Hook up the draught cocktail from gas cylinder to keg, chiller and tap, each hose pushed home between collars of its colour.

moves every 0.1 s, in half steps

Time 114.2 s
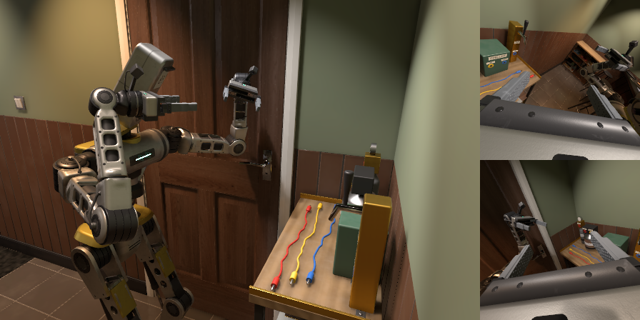C519 R465534472584507554554504416110e432592406 L503544531501529404405470490110e496599593

hold
B500500498
B501500492
B503500485
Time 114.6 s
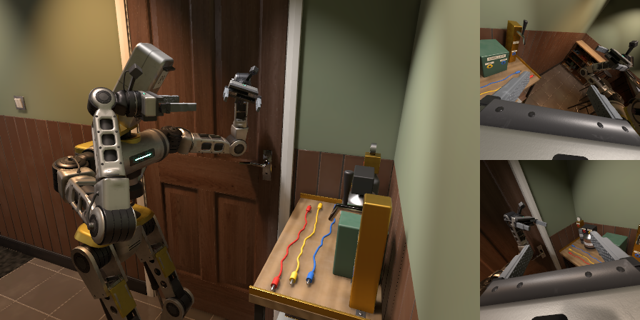C519 R464534471585507553553504415110e432592406 L504544529499529404405470492110e496599592

B505500477
B506500469
R500500498 L500500498 B507500462
B509500455
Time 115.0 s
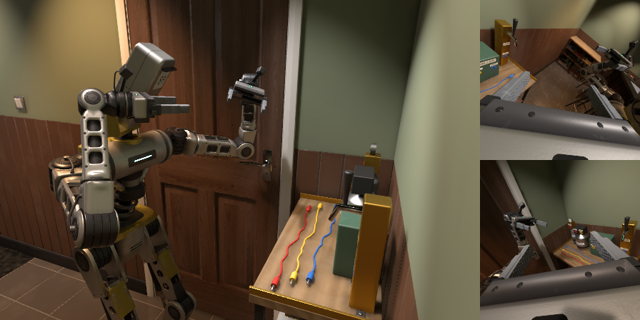C519 R463534464589507546546504411110e424592402 L507544519492529405405470499110e505599582

L500500498 B510499449
B511499443
L500500498 B512499437
B513499432
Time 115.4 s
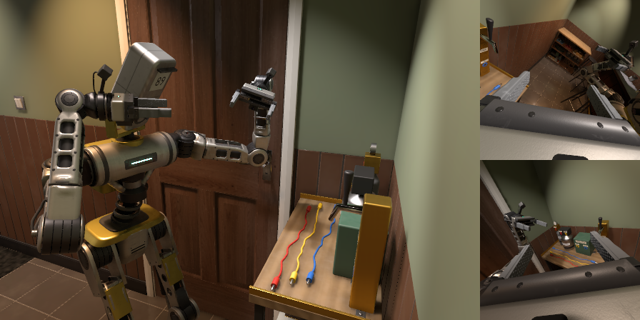C519 R456534449596507528527504404110e408592396 L509544494473529408406470518110e519599560

B514499428
B514499425
B515499421
B515499419
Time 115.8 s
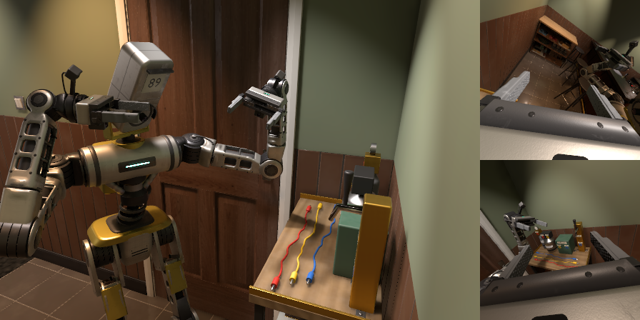C519 R444534433600507505504504400110e386592393 L507544464452529417413470539110e530599527

R499500498 L499500498 B516499418
B516499417
B516499416
B516499417
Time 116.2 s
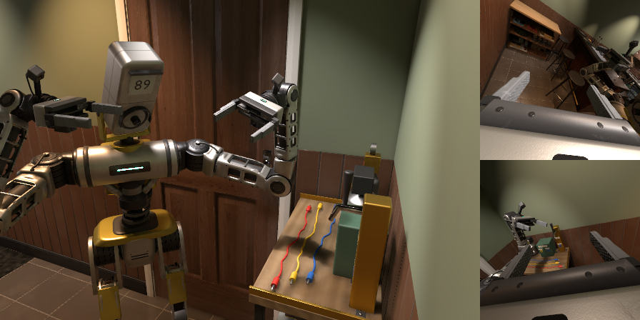C519 R427534420598507479479504402110e361592395 L496544434433529432426470560110e535599489

R499500501 B515499419
B515499421
B515499423
B514499427
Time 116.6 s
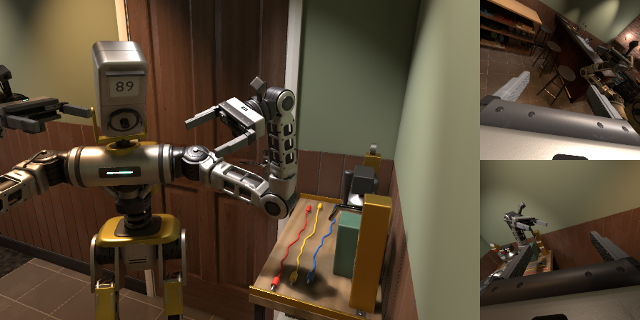C519 R409534411590507457457504410110e338592403 L479544409419529449442470576110e530599452

B513499431
B512499436
B511499441
L502500501 B510499447
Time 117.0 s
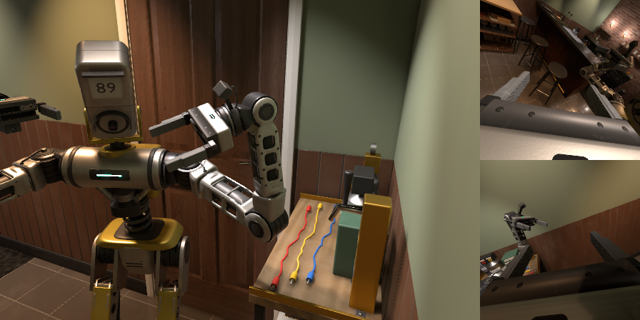C519 R393534408580507441440504420110e322592414 L461544392411529466457470585110e519599424

R502500501 B509500453
B508500460
L502500500 B506500467
B505500475
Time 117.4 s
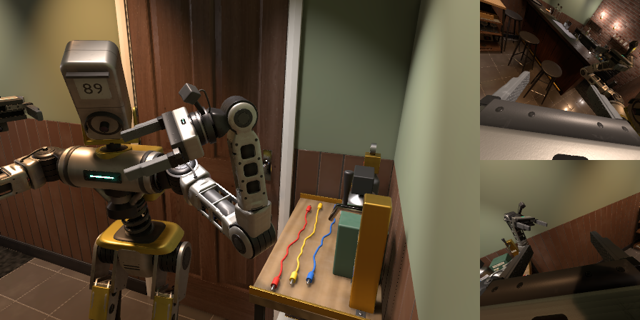C519 R384535407573507432432504427110e313592422 L450544384407529476467470590110e510599408

B504500482
R502500498 L504500501 B502500490
L502500500 B500500498
B500500505
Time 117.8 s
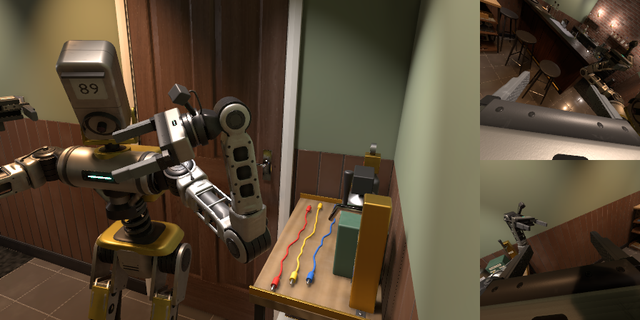C519 R382534407571507430430504429110e310592425 L447544382407529478469470590110e507599404

B501500511
B503500517
B503500523
L502500500 B504500529
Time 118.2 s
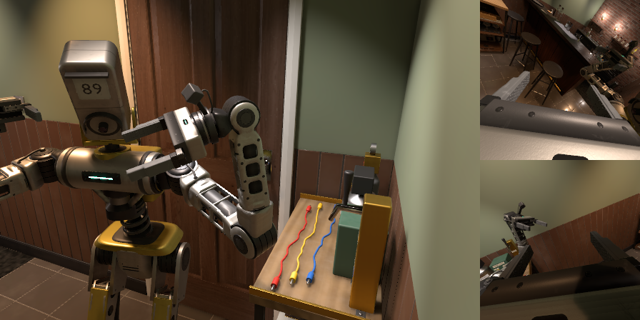C519 R386535404575507434434504425110e313592419 L453544384408529473464470588110e511599408

B504500535
R502500500 B505500541
B506500546
B506500551
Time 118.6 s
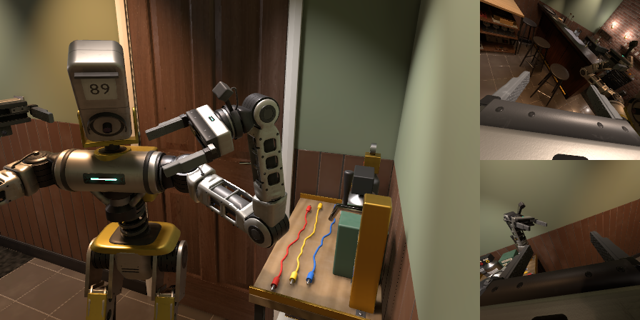C519 R395534401582507443443504418110e322592406 L464544387412529463455470584110e519599418

B507501556
L502500501 B508501561
B508500565
B508500569
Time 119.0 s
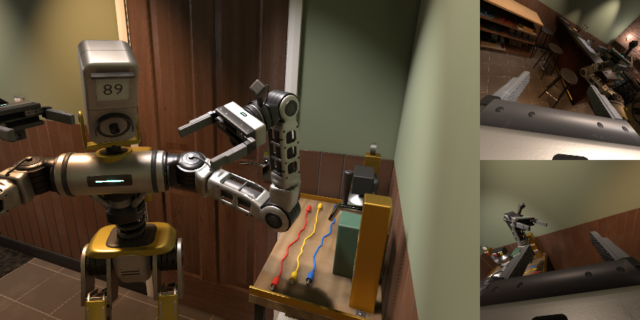C519 R413535396592507461461504408110e337592388 L483544397421529445438470573110e529599436

B509501572
B509501576
R503500500 B509501579
B510501581
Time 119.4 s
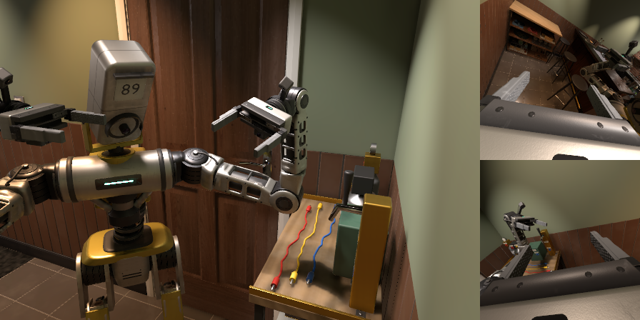C519 R430535395598507481480504402110e361592370 L499544410434529431425470559110e536599461

B510501582
L500500500 B510500583
R500500500 B510500585
B511501585
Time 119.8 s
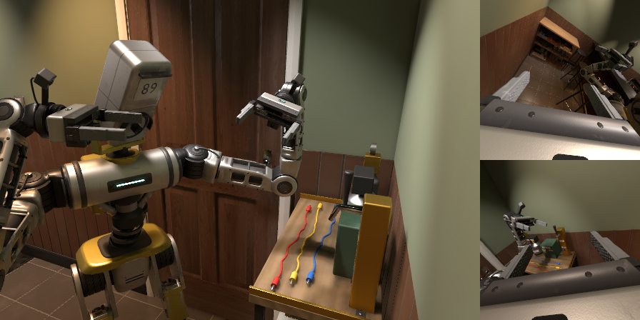C519 R454534399599507509509504400110e391592357 L515544433456529415411470535110e538599489

B511501585
B510501585
B510501584
B510501582
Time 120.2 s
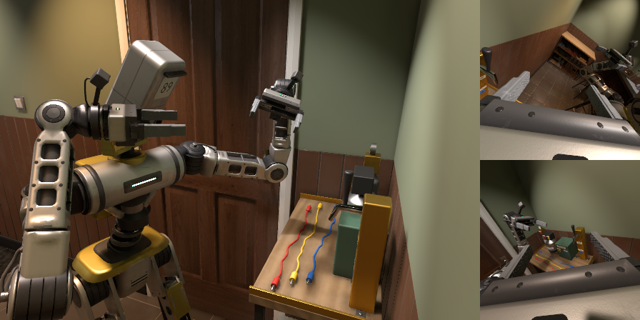C519 R474534409594507534534504406110e424592352 L525544458479529406405470512110e532599517

B510501580
B509500578
B509500575
B509501572
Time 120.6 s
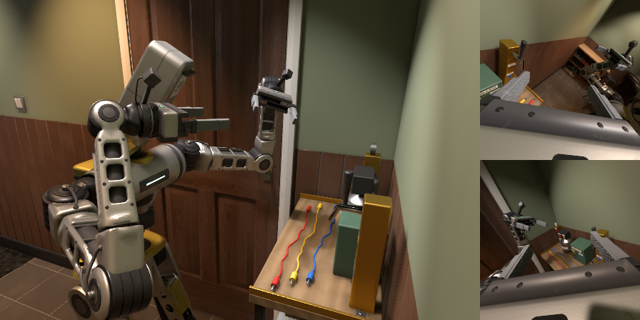C519 R490534422583507555555504416110e454592355 L527544481502529404405470489110e521599541

B509501569
B508500565
B507500560
B507501556
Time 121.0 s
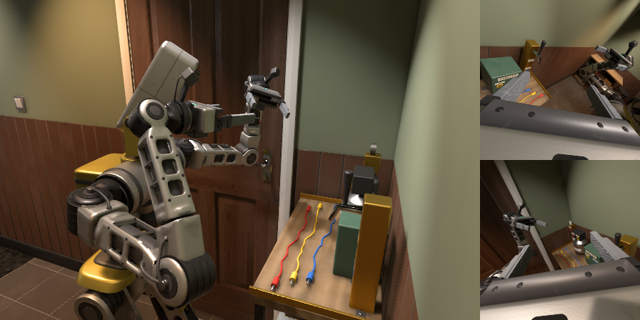C519 R500534435571507570570504429110e479592363 L526544500520529406409470471110e507599559

B506501551
B505500545
R498500498 L500500498 B505500540
B504500535
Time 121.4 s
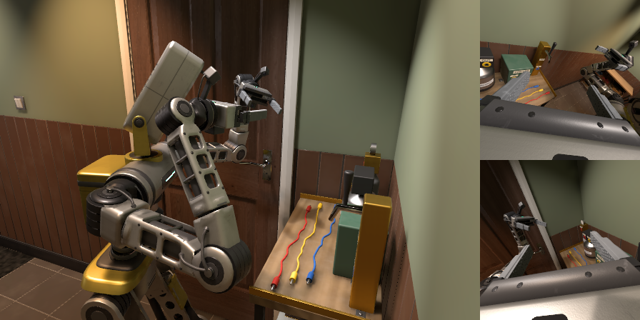C519 R505534445562507578578504437110e495592372 L523544512531529409413470460110e495599569

B504500529
B503500522
L499500497 B502500516
B501500510
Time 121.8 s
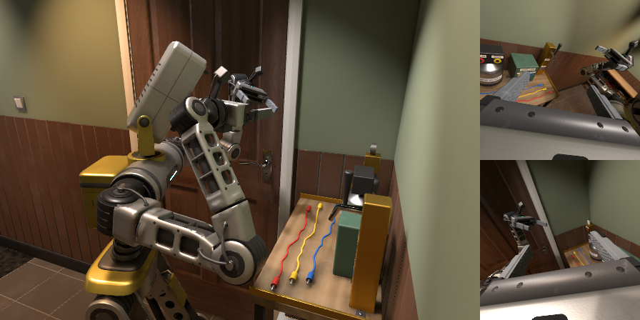C519 R508535451556507582582504444110e503592377 L520544519538529412416470454110e489599574

L501500498
hold
R501500498
hold
hold
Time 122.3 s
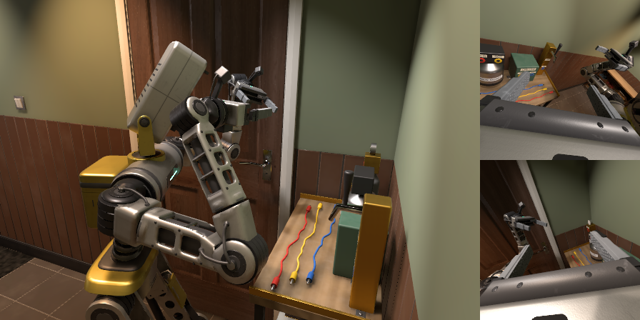C519 R508534451556507583583504444110e503592377 L520544519538529412417470454110e489599574

L504508501502496501460
L510518501501490503460
L520532505503482503460
L525546507507476505466
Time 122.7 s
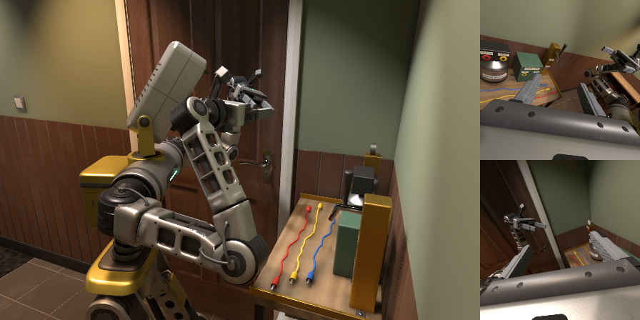C519 R508534451556507583583504444110e503592377 L523548520544531416421469447068e486602575

L531556509506470506500
L535562510506466508500
L536564511507464509500e471530509
L535564510508464507500
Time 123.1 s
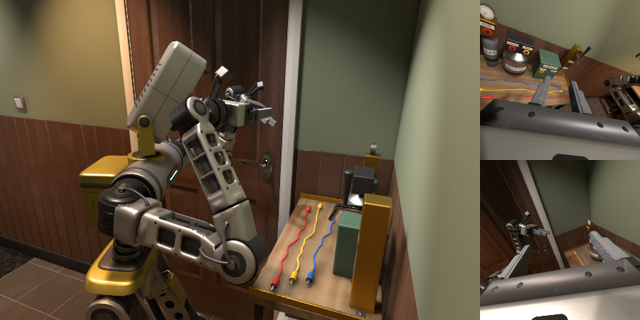C519 R508534451556507583583504444110e503592377 L530561522561538430438469428036e480608578

L535564510508464507500
L534564512507464509500
L532564511507464509500
L532564511508466507500
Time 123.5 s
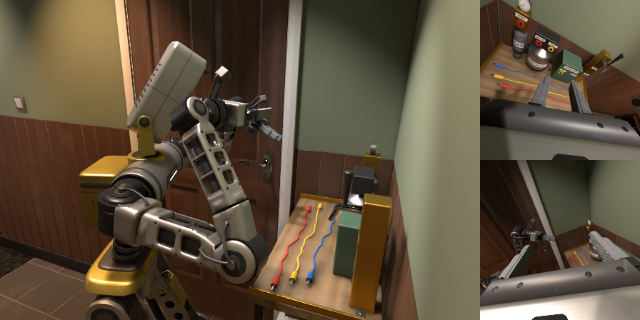C519 R508534451556507583583504444110e503592377 L537575524575545451461470413036e474613580

L532564511508466507500
L531564513507464509500e497510497
L531562513507464509500
L530562511507464509500
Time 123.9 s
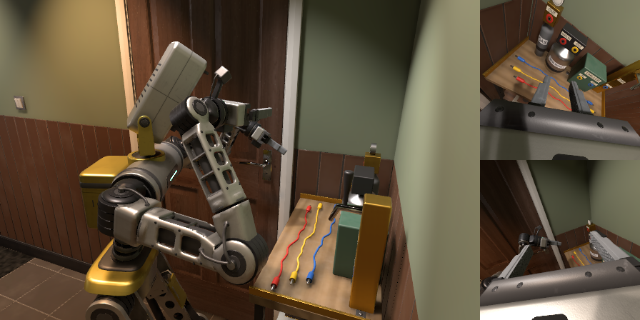C519 R508534451556507583583504444110e503592377 L543587526581551472484473405036e472615579

L530562513508464507500
L530562513508464507500
L530564513506464508500
L527564514506466508500
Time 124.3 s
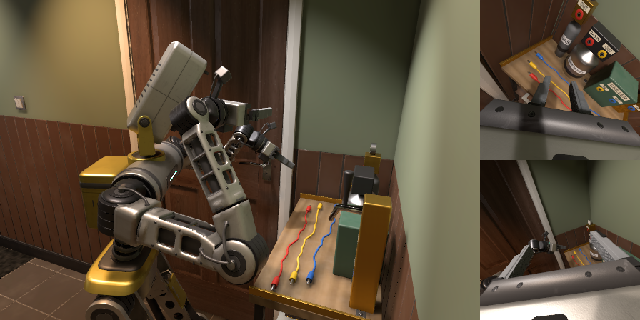C519 R508534451556507583583504444110e503592377 L551603529582558500515479403036e476618576

L527564514508466507500e522508480
L527562514508464507500e526492486
L527562514507464509500e530486487
L527564514507464509500e532488482
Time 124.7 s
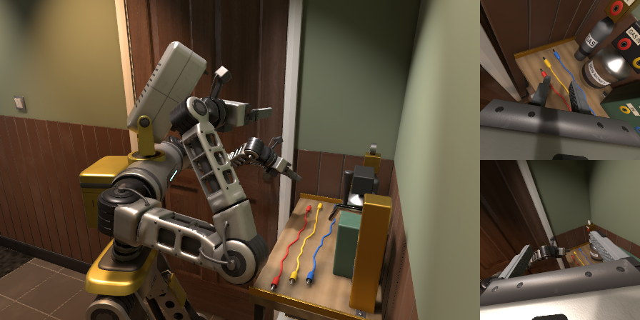C519 R508534451556507583583504444110e503592377 L557617532575562524541486410036e481617572

L526564511507466509500e533490478
L524562511508466507500e537490475
L524562511508466507500e538490471
L525562513506466508500e539488469
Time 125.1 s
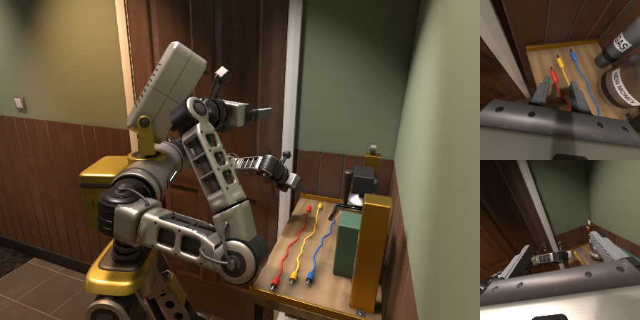C519 R508535451556507583583504444110e503592377 L562629535564564544562493421036e489615567

L526562516506468508500e536484470
L525560519506474506500e528488474
L523546519503484503500e518488485
L519534517501492503500e510486495
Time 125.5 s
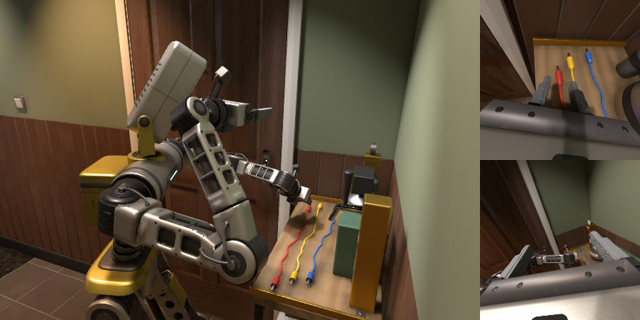C519 R508535451556507583583504444110e503592377 L568643539548564560578500437036e495612561

L511518512500496500500e506486502
L504508508e502488505
hold
L502500501
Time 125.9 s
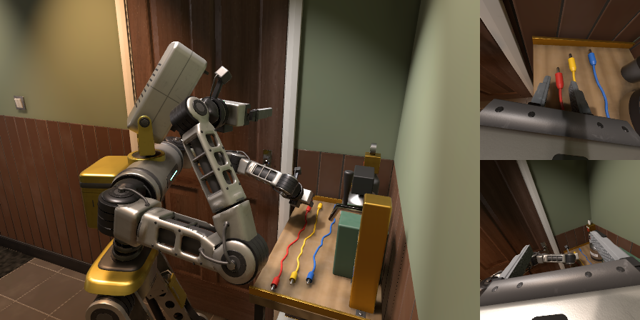C519 R508534451556507583583504444110e503592377 L569646541547564561579500439036e496610562

hold
hold
L506506506
L512512515499502502500e501492504
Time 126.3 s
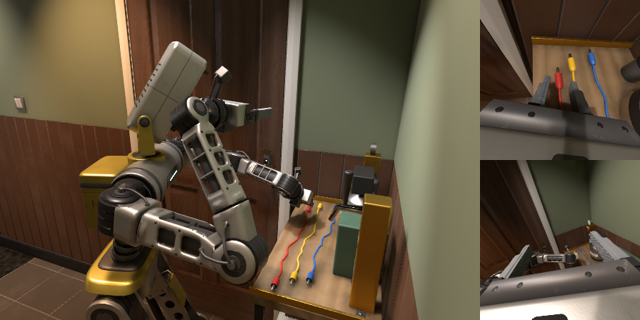C519 R508534451556507583583504444110e503592377 L570646541547564561579500439036e496610562

L515520518e502484507
L513524517e502484505
L510526514e501490503
L507526509500502500500e502494501
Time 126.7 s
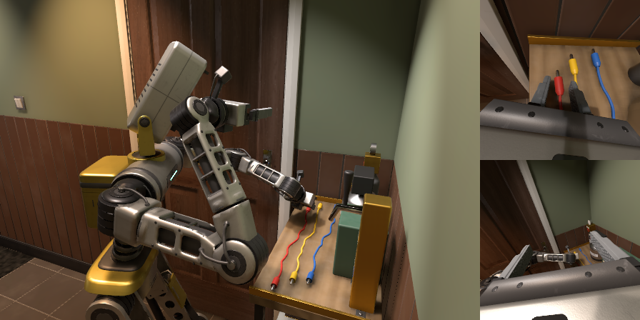C519 R508534451556507583583504444110e503592377 L573651545547565560579500438036e497607563

L503518503e502496501
L501510503500500500500e502494501
hold
L500502500
